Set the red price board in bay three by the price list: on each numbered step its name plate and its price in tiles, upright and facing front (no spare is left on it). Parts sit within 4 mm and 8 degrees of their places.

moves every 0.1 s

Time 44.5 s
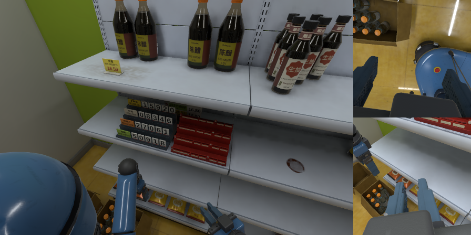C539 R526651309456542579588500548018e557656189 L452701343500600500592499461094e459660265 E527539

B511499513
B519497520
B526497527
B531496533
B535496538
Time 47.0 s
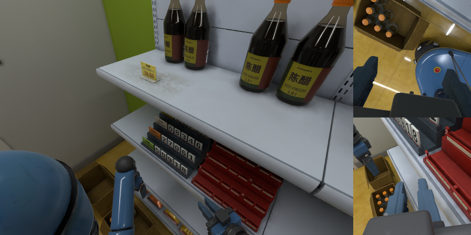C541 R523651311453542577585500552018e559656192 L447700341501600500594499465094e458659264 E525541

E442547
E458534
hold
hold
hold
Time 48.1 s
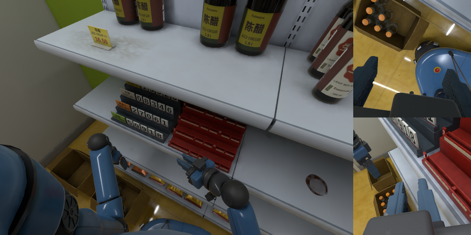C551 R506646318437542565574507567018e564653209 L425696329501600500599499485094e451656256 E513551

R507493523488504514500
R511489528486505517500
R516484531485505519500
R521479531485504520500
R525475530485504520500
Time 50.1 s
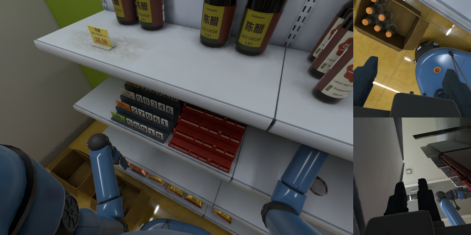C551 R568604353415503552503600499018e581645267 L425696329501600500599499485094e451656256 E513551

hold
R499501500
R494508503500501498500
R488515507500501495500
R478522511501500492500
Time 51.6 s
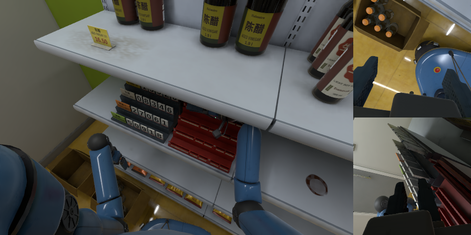C551 R510621361416532545551574543018e558647269 L425696329501600500599499485094e451656256 E513551

R444503496518492485500
R445506495518493484500
R446509495519494484500
R447512494519495484500
R450513494519496484500
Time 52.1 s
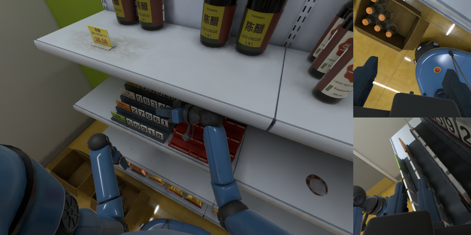C551 R480625359422540547561536570018e545647268 L425696329501600500599499485094e451656256 E513551

R456512493518496485500
R462510492517496487500
R471507493513497490500
R481505494509498493500
R491502497505499497500
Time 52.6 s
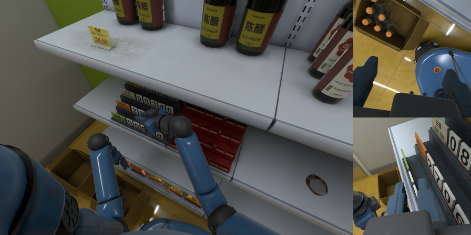C551 R461630355427543554560501580018e538647265 L425696329501600500599499485094e451656256 E513551

R498501499
hold
hold
R496497508500499500500
R492494518501498500500
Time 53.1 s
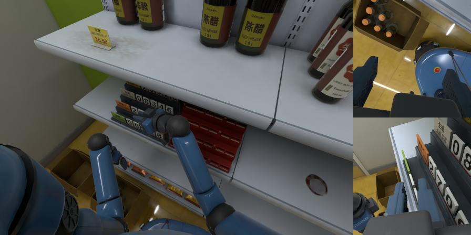C551 R459629358427542554559500581018e537647266 L425696329501600500599499485094e451656256 E513551

R489492526501498500500
R486491531501498500500
R483490536501497500500
R482490538502496500500
R480491540502497500500
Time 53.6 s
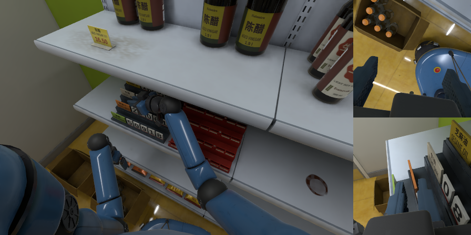C551 R450625376424541551554497584018e530636281 L425696329501600500599499485094e451656256 E513551

R479493540502497501500
R479495538501497501500
R479498535501497500500
R479502530502497500500
R480505524502497500500
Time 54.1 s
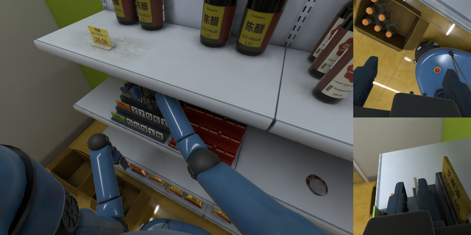C551 R438624395421539547549496587018e522617297 L425696329501600500599499485094e451656256 E513551

R483509516501498500500
R486510509501499500500
R492507503501499500500
hold
R500500500
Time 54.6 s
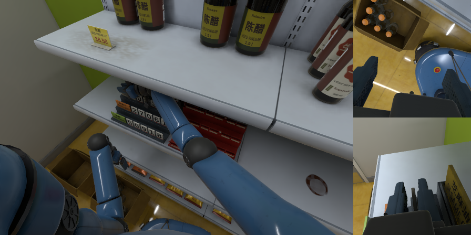C551 R433627399419538545547495588018e519607302 L425696329501600500599499485094e451656256 E513551

hold
hold
R500500500500500500481
hold
R500499500
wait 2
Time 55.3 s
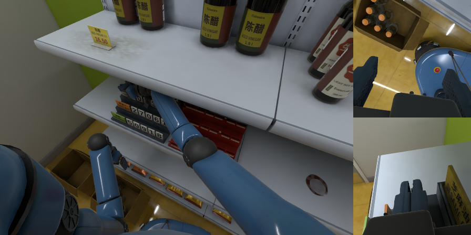C551 R433627399419538545547495588004e518606302 L425696329501600500599499485094e451656256 E513551

hold
R500499500
R500492500
R501485499
R504483493
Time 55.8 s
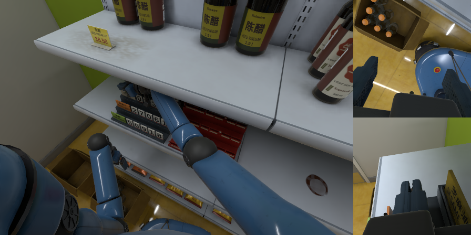C551 R433624399419538545547495588003e519606302 L425696329501600500599499485094e451656256 E513551

R508486485500500501500
R515488478500500502500
R524489474500500502500
R531491471
R536493469
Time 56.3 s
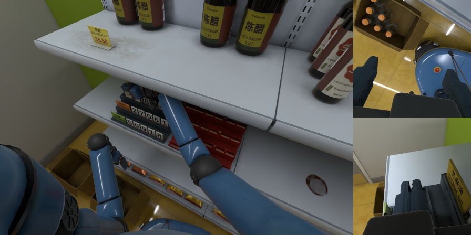C551 R444617387419537546548496588003e525623293 L425696329501600500599499485094e451656256 E513551

R540495469499499501500
R543495470
R545496471
R546497473499499500500
R547498477
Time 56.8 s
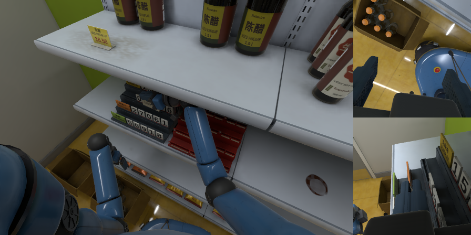C551 R467615371418536545547497588003e538638282 L425696329501600500599499485094e451656256 E513551

R548498480499499500500
R550499484
R552499489499499500500
R552498496
R550498503499500501500
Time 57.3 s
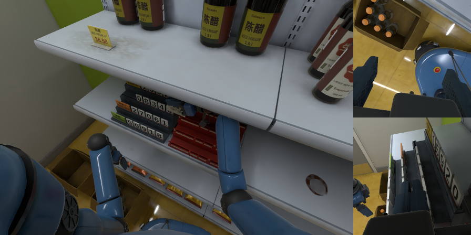C551 R495614363418537544547498588003e551643277 L425696329501600500599499485094e451656256 E513551

R545498510499500501500
R539498516
R528498519500499501500
R517498519500500502500
R508499512
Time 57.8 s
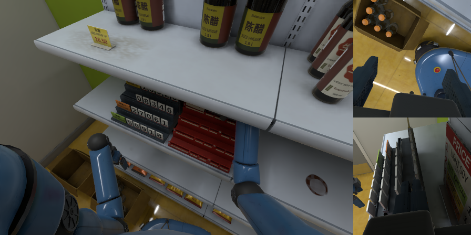C551 R513613372417535543546500589003e559640282 L425696329501600500599499485094e451656256 E513551

hold
hold
hold
hold
R500506500500500499500
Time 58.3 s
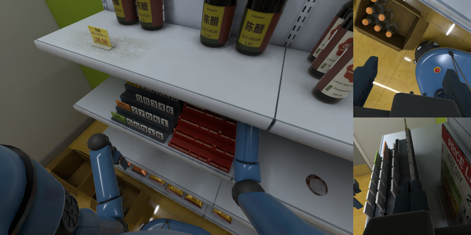C551 R514613373417535544547500588003e559640283 L425696329501600500599499485094e451656256 E513551

R499511500499499498500
R499512500499499498500
R499510500499500498500
R500506500
hold
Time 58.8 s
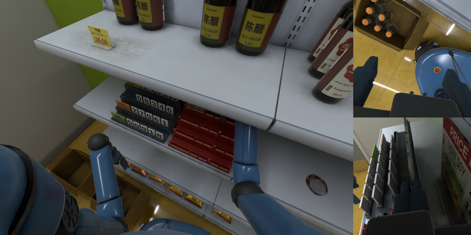C551 R514618373418538543546500589003e559641282 L425696329501600500599499485094e451656256 E513551

hold
R500500500500500500515
hold
hold
hold
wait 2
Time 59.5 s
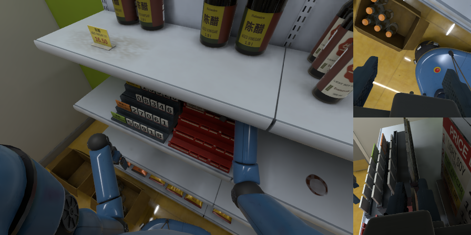C551 R514618373418538543546500589018e559641281 L425696329501600500599499485094e451656256 E513551

R496498502
R489496504
R482494507501501501500
R476493510
R472494512500501501500
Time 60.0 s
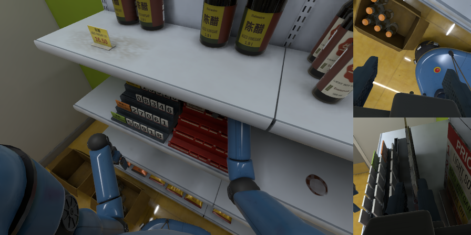C551 R505616377418537544547500588018e556639284 L425696329501600500599499485094e451656256 E513551

R471495513
R471498514501500502500
R472501515
R475505514501501501500
R480507513
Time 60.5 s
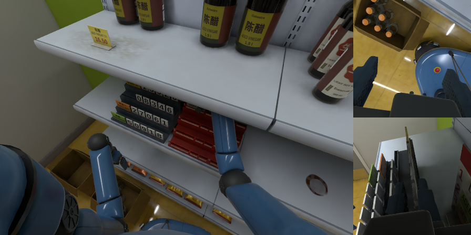C551 R489617384418535545548500588018e549635289 L425696329501600500599499485094e451656256 E513551

R488507509
R495503503
hold
hold
hold
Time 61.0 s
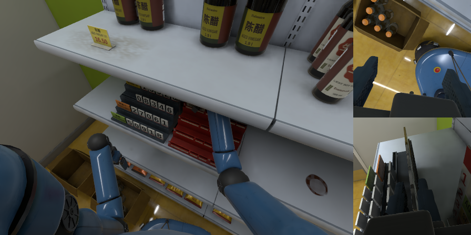C551 R487618386418535545548500588018e547634289 L425696329501600500599499485094e451656256 E513551

R500500500500500501481
hold
hold
hold
hold
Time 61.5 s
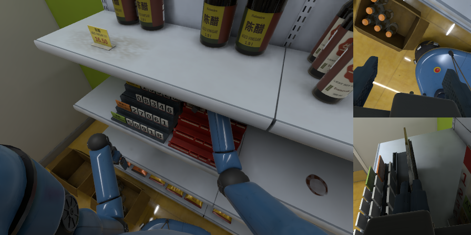C551 R487618386417534545548500588004e547634289 L425696329501600500599499485094e451656256 E513551

hold
R500496500
R500489500
R501484496
R504485490501501501500
R509490484502500503500
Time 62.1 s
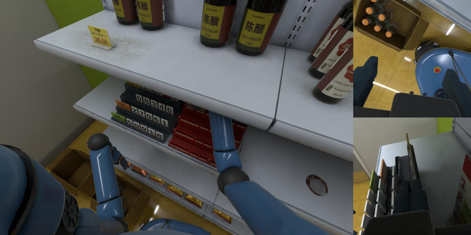C551 R488613384417533546548500588004e548634289 L425696329501600500599499485094e451656256 E513551

R515493480502500504500
R521496478502500504500
R527497477502500504500
R531499477502499504500
R535501477502499503500
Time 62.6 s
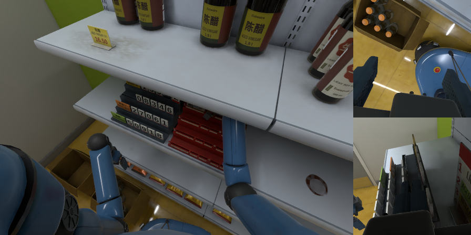C551 R501611372415526547548500587004e554642280 L425696329501600500599499485094e451656256 E513551

R537503478502500503500
R538504480
R538503483501499501500
R538503486500499500500
R536504490499500499500
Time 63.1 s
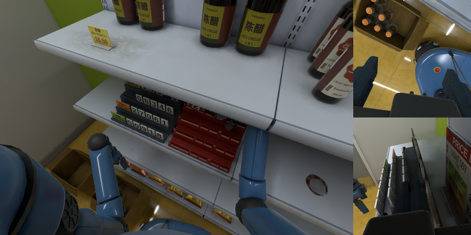C551 R521612362415522547548500588004e563647271 L425696329501600500599499485094e451656256 E513551

R532503494498500498500
R527503498498500497500
R522503503498500497500
R515502505499500498500
hold
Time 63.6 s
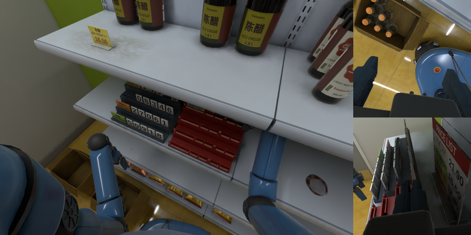C551 R535614361416527546548500588003e568645272 L425696329501600500599499485094e451656256 E513551

R501500500500500499500
hold
hold
hold
R499504501499500498500
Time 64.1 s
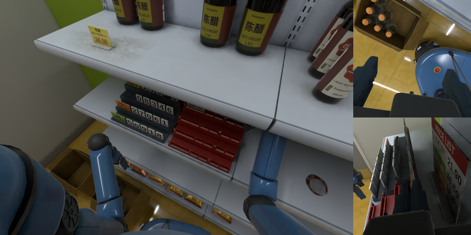C551 R535614362416528546548500588003e568645272 L425696329501600500599499485094e451656256 E513551

R498509501498500497500
R498510501498500496500
R498508501498500496500
R499505501
hold
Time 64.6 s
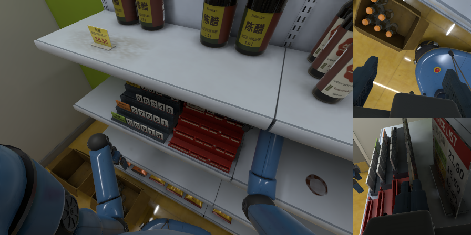C551 R535618362417534545548500588003e568645273 L425696329501600500599499485094e451656256 E513551

hold
hold
R500500500500500500515
hold
hold
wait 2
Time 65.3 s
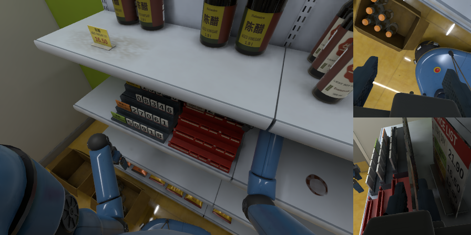C551 R534618362417534545548500588018e567645273 L425696329501600500599499485094e451656256 E513551

hold
R497496500501500502500
R491490501503500505500
R483489500503500506500
R475492498503500505500
R467499496502500503500
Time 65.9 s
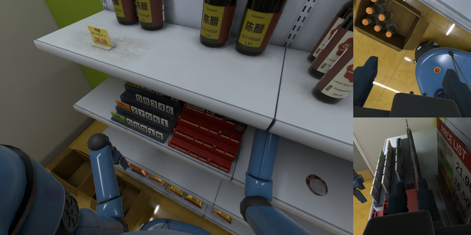C551 R527614362415526546548500588018e565646271 L425696329501600500599499485094e451656256 E513551

R461505494
R458511494499500499500
R456516494498500497500
R456520495498500496500
R457524496498500496500
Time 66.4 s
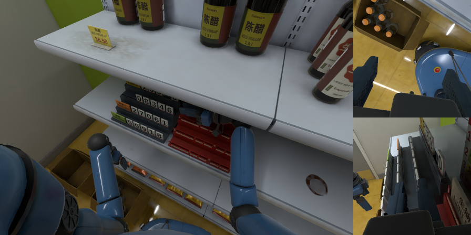C551 R504621359416529546548500588018e556649266 L425696329501600500599499485094e451656256 E513551

R461525497498500496500
R466525499498500496500
R472524500498500496500
R478521501498500496500
R486514502
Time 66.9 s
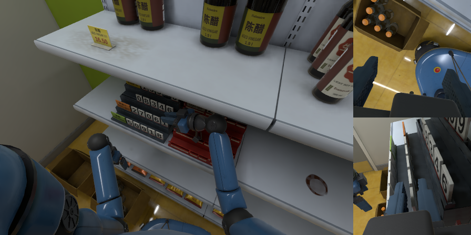C551 R486635359419537545548500588018e550650263 L425696329501600500599499485094e451656256 E513551

R494506501
hold
hold
R501499500
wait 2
R500499500
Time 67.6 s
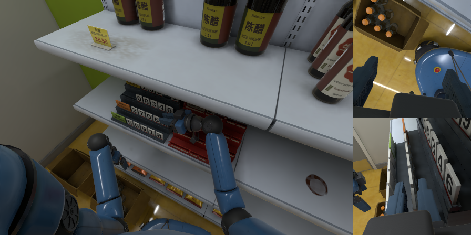C551 R485636359419538544548500588018e549650263 L425696329501600500599499485094e451656256 E513551

hold
R500499500
hold
hold
R500500500500500500481
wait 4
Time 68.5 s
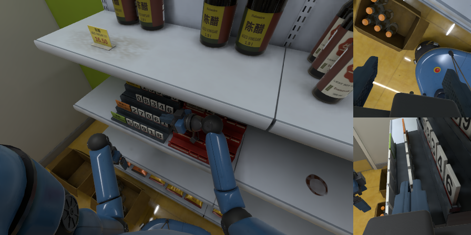C551 R485636359419538544548500588004e549649263 L425696329501600500599499485094e451656256 E513551

hold
R500498500
R500492500
R502485499
R510482497
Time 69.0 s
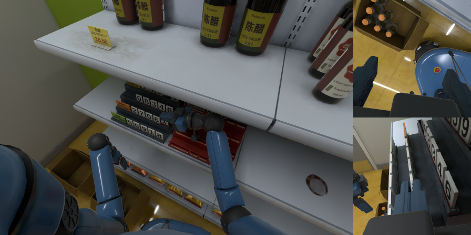C551 R486632359419538544548500588003e549649265 L425696329501600500599499485094e451656256 E513551

R520482495
R529482493500499501500
R536483491501499502500
R543484491501499502500
R547485491501499502500
